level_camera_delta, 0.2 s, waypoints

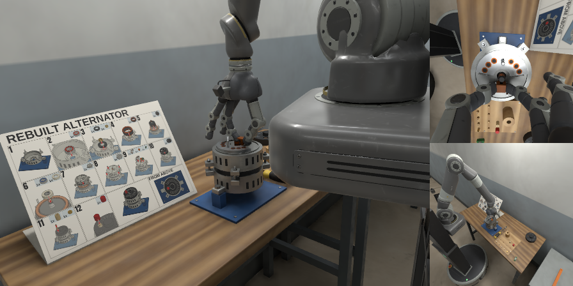R 55 266 848, -2 100 -1, -72 -1 69, 13, tips 0 -20 175, 30 95 176, 0 17 177, -30 94 176. Base. Camera 433, -2 31 95, 100 7 0

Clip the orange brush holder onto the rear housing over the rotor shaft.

R500497501500500500487t500517493i500501500m500473487r500500500 B500500500
